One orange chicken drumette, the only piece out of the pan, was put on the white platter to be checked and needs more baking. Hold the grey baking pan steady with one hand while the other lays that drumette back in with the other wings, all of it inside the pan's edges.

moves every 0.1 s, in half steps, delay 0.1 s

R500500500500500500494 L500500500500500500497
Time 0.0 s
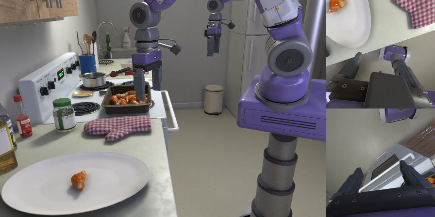C521 R564555578500600500455500411094e618456545 L488561440500600500545500589094e545460415

R492504501500498500500 L497502497
R477510502500496500488 L491506493500500500494
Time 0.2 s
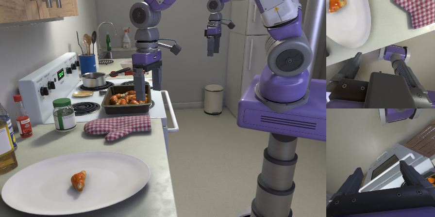C521 R564555578500600500455500411094e618456545 L488561440500600500545500589094e545460415

R457518505503486503500 L483510487
R441528509506470504486 L476514481501502502495
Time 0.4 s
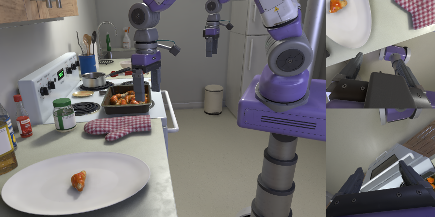C521 R561557579500600500458500409083e616457546 L487562439500600500545500589088e544460415

R436530511508458505500 L470520477503506503500
R438528510511450507494 L462524471507508506497
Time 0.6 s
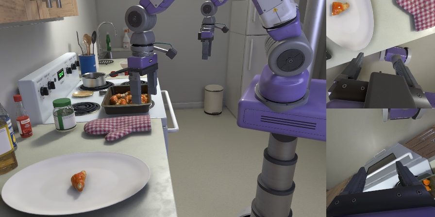C521 R554560580498600503470502404076e611459548 L484564436499600501546500589085e542462415

R440526509512446509500 L456526467507512508500
R439526507512444509493 L453528464506514511497
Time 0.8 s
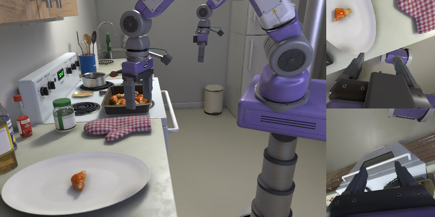C521 R547563581494600506490505401070e607461550 L479567433497600503549499587082e540463414

R437526508512444509500 L451530465509514512500
R437528508512446509494 L450530463509514512497
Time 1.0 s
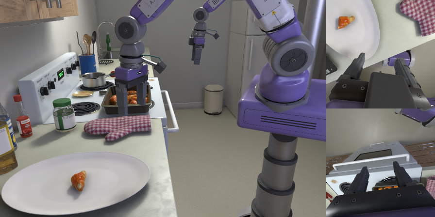C521 R540566582490599509512510401063e603464552 L474570429493600506554498584079e537466412

R439528507512446509500 L450530463508514510500
R439526507512446509494 L451530465508514510497
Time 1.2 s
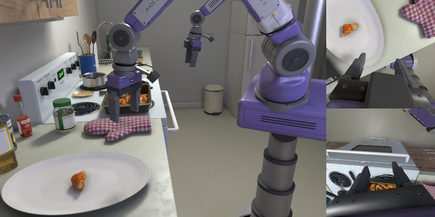C521 R533569582485598510531515406057e599466554 L468573425490599510559498581076e534469410

R439526507512446509500 L451528465509514512500
R439526507512444509494 L450528463509514512497
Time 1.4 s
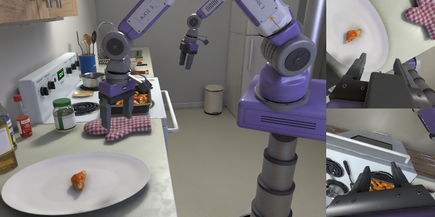C521 R526572583479597511550520416051e596470556 L463577421487598514563498577073e531473407

R438526506512444509500 L450530463508514510500
R438526506512446509494 L451530465508514510500
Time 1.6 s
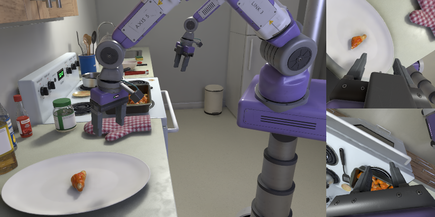C521 R519575584474596510566525429045e593474559 L457580417484597518567498574070e528478403

R438526506512446509500 L451530465509514512500
R441526507512444509494 L451528465509514512495
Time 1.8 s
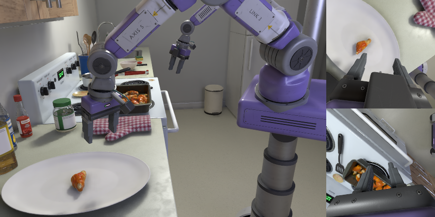C521 R512578585470595508578530446039e590479562 L452583413481596522571498570070e526484400

R440526505512444509500 L453528466508514510500
R440528505512446509500 L456526467507512508500
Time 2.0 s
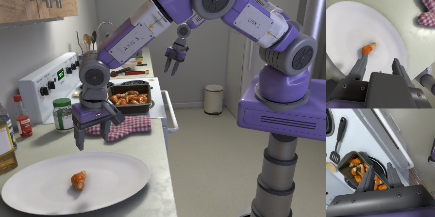C521 R506581585465594505587534465033e588484566 L446586409479594526575499566065e523490396

R438528506511450507500 L462524471505508507500
R434528507511454507500 L470520475504506505500
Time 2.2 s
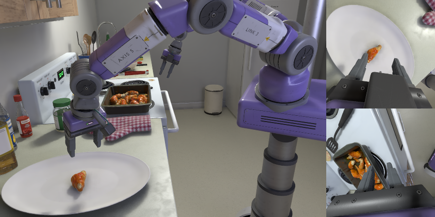C521 R499584586462593502591538485033e586491569 L442589405477593530578499562065e521497393

R442526504507468506500 L476514481
R458520502503484503500 L483510487
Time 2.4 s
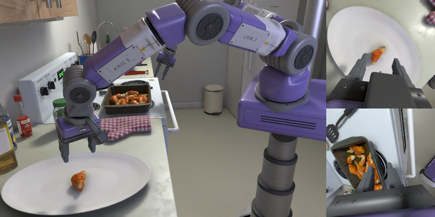C521 R492587586460592498592540501033e582500571 L439591403477592531579499561065e519503392

R475510501 L491506493
R490504502
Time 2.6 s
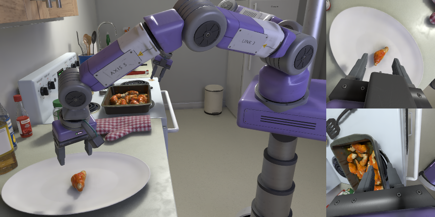C521 R488589587460591497591541505033e579505570 L437592402477592531579499561065e518506392

hold
hold
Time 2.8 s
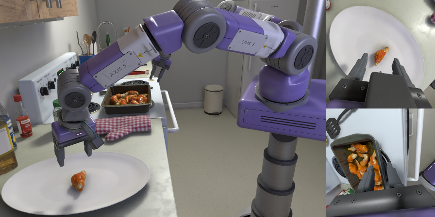C521 R487589587460591498591541505033e577507570 L437592401477592531579499561065e518507392

R500500500500500500497 L500500500500500500497
R496506499500500500496 L499510503500504500496
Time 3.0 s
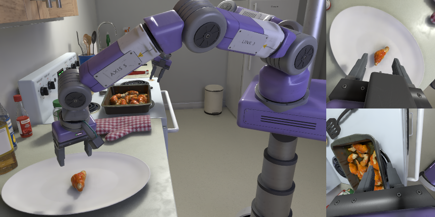C521 R487589587459591498591541505033e577507570 L437592401477592531579500561065e518506392

R489516500 L499520503500508500500
R483528500 L499532504500516500500
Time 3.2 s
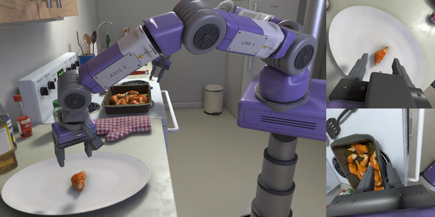C521 R486590587459591498591541505033e577507570 L437594402477592532581500559061e518507392

R476536498 L499540504500522500497
R474542499500500500497 L498548507500526500500
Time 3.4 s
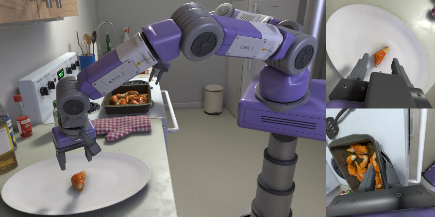C521 R484594587460591497591541505029e575510569 L437598402480592533585500553058e517511392

R476544498 L498552507500526500497
R482538498501500502497 L500552506500516500500
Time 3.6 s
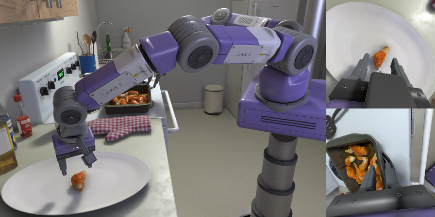C521 R481599587460591497591540505026e572515568 L437603403483592535590499544055e515517393

R487528498 L498546505
R490520502 L498536505
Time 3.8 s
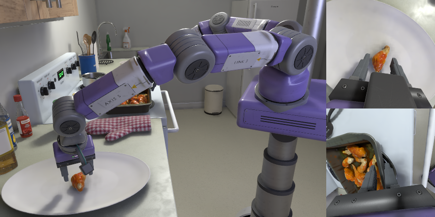C521 R480603586459591497591541505023e570520567 L436609403485592536592499540055e513524395

R492516501 L499526503
R496510499 L500512500
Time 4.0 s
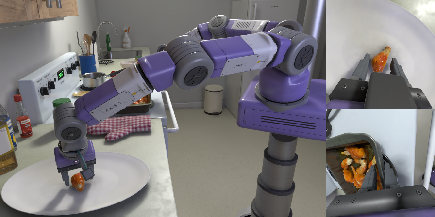C521 R478605587459591498591541505023e569522566 L436612404485592536592499540055e513528396

hold
L500500500
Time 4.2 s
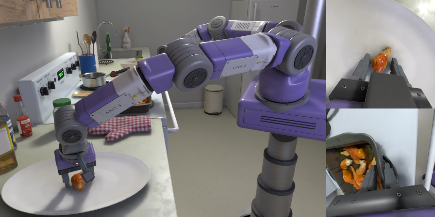C521 R478605586459591498591541505023e568524566 L436613404485592536591500540055e513529396

R500498500500500500497 L500500500500500500497
R500500500
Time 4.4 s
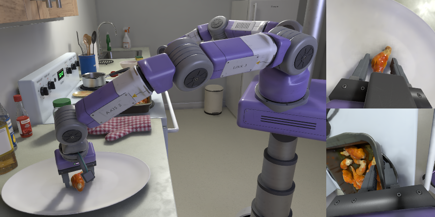C521 R478605586459591498591541505023e568524566 L436613404485592536591500540055e513529396

R500500500500500500496
L500500500500500500497
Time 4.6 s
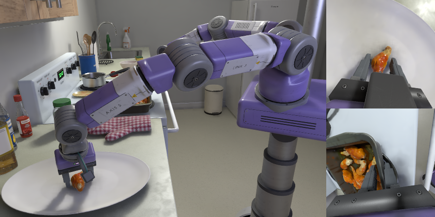C521 R478605586459591498591541505023e568524566 L436613404485592536591500540052e513529396

R501500502500500500497
L500500500500500500497
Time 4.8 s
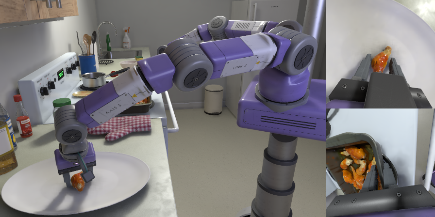C521 R478605586459591498591541505016e568524566 L436613404485592536591500540049e513529396

R500500500499500498497
L500500500500500500497
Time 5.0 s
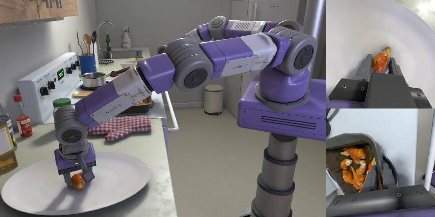C521 R478605587459591498591541505013e568524566 L436613404485592536591500540046e513529396

R499500498500500500497
L500500500500500500497
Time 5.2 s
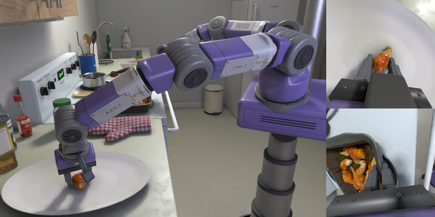C521 R478605586460591497591540505011e568524565 L436613404485592536591500540043e513529396

R500500500500500500497
L500500500500500500497
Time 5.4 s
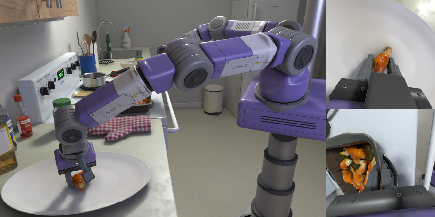C521 R478605586459591497591541506011e568524565 L436613404485592536591500540040e513529396

hold
hold
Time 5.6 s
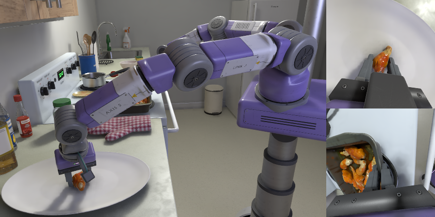C521 R478605586459591497591541506010e568524565 L436613404485592536592500540039e513529396

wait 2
L501486502
L501468504
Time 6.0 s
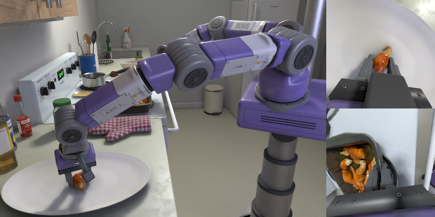C521 R478605586459591497591541506010e568524565 L436613404485592536592499540039e513529396

L501444508
L502428516500498500500
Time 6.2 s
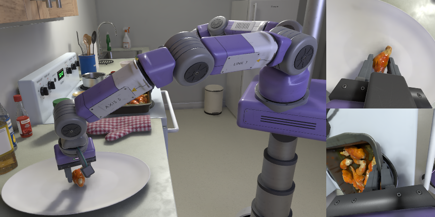C521 R478605586459591497591541506010e568524565 L437608405485592536591500540039e513526395

L505418532500494500500
L510420552502490499500
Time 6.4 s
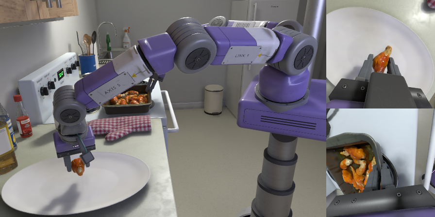C521 R478605586460591497591541506010e568524565 L437600407484592535591500542039e514518395

L514440574504484499500
L516464590503480497500
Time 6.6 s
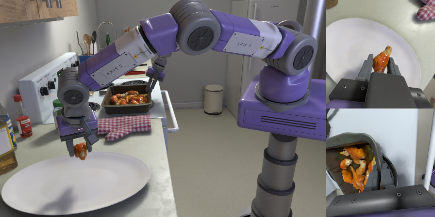C521 R478605586460591497591541506010e568524565 L438591414482592535589500546039e516508395

L517482598503478497500
L518494602503478497500
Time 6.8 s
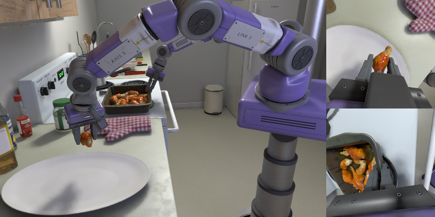C521 R478605586460591497591541506010e568524565 L440588424480592535585498553039e517500398

L518500602505478496500
L518500602505478496500
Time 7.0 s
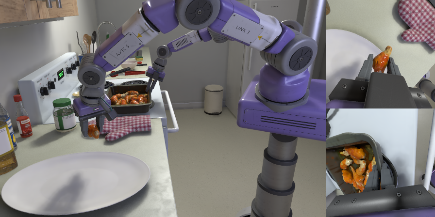C521 R478605586460591497591541506010e568524565 L442588436478591534580496560039e517495403

L520500601503478497500
L520498601502478499500
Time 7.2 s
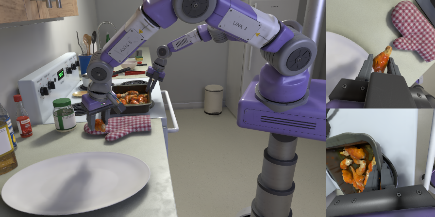C521 R478605586460591497591541506010e568524565 L444588447477591534574494567039e517492409

L518500602504478499500
L517500600503478497500
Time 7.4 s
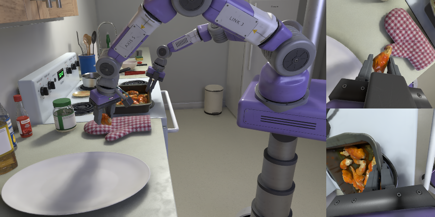C521 R478605586460591497591541506010e568524565 L446588458474591533568493573039e516489416

L519500599503478497500
L518498602503478497500
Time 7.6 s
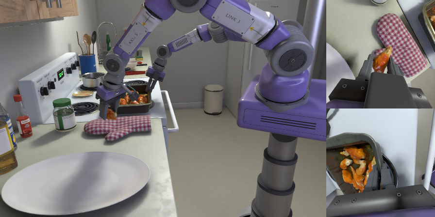C521 R478605586460591497591541506010e568524565 L448588469473591531562491578039e516487424

L518500602503478497500
L520500601504478499500
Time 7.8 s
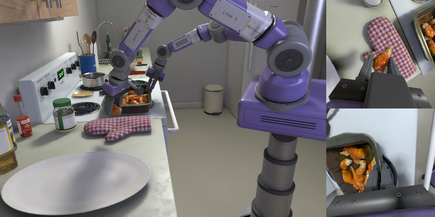C521 R478605586460591498591541506010e568524565 L450588481471591530555490583039e517486434

L520500601504478499500
L518498602503476497500
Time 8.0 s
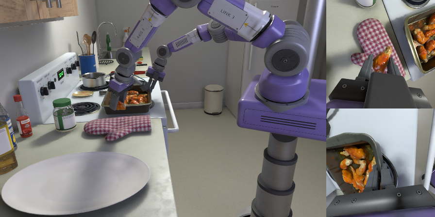C521 R478605586460591498591541506010e568524565 L452588492469591529547488587039e518485444

L517500600503476497500
L519500599504478499500
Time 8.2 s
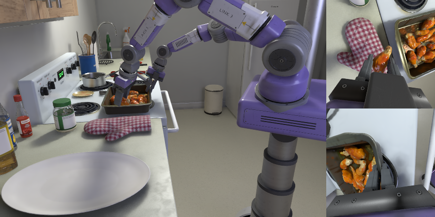C521 R478605586460591498591541506010e568524565 L454588503468591527539487591039e521486455

L519500599504478499500
L520500601503478497500
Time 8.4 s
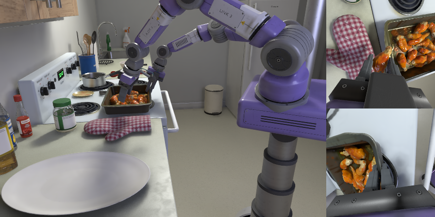C521 R478605586460591498591541506010e568524565 L456588514466591526531485594039e525488465

L520504601501482497500
L519512598502484499500
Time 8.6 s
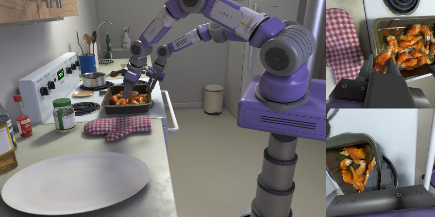C521 R478605586460591498591541506010e568524565 L459588526465591523523484596039e529491475

L516528584502488499500
L513540565502494499500
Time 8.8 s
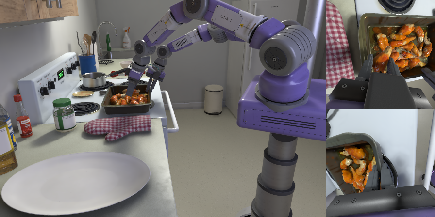C521 R478605586460591498591541506010e568524565 L461590536464591522517483597039e532497483

L509538543
L505528526
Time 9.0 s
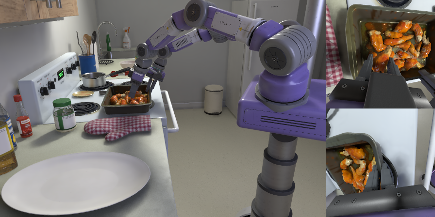C521 R478605586460591498591541506010e568524565 L462595543464591522516483597039e534504488

L502516510
hold
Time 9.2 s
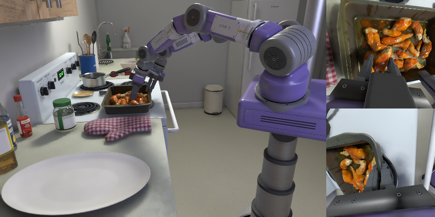C521 R478605586460591498591541506010e568524565 L463598545464591522516483597039e534508490

hold
hold
L500502500500498500500
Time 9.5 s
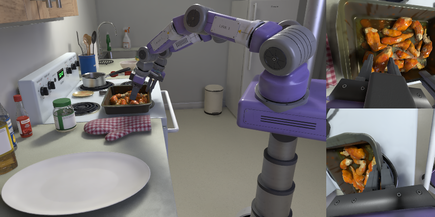C521 R478605586460591498591541506010e568524565 L462598545464591522516483597039e534509490

L502508499500494500500
L504514499500492500500
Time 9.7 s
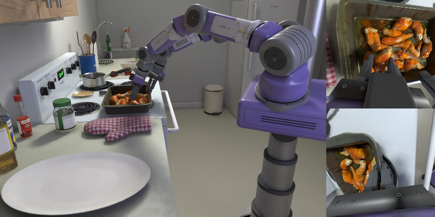C521 R478605586460591498591541506010e568524565 L462598545464591522515483597039e534509490

L503514497500492500500
L501512497500492500500
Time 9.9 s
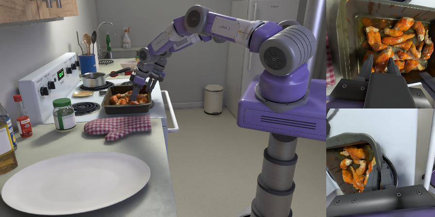C521 R478605586460591498591541506010e568524565 L463600545463591521512483598039e535510491

L500508500
L500506500
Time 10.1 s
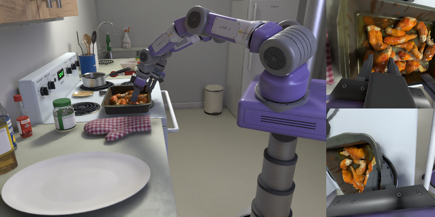C521 R478605586460591498591541506010e568524565 L463601544463591519509483598039e535511491

L500504500
L500504500500500500507
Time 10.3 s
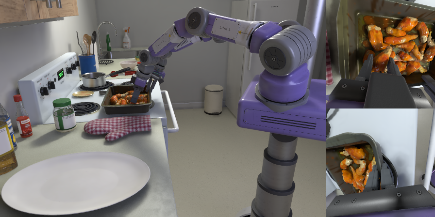C521 R478605586460591498591541506010e568524565 L463602544463591519509483598039e535512492

hold
hold
